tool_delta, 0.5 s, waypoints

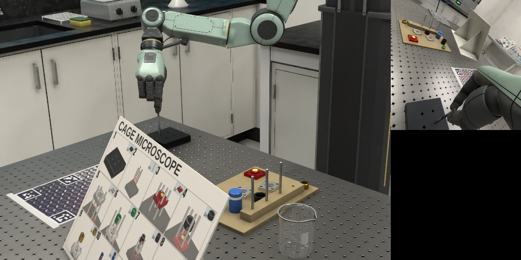R -129 546 1643, 0 100 -4, -7 -4 -100, 0, tips 19 46 149, 22 66 150, 8 54 76, -14 52 68. Camera 660, -1 36 93, 100 3 0

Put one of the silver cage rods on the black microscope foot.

R500500509500500500501t500499500i500501500m500500500r500500500
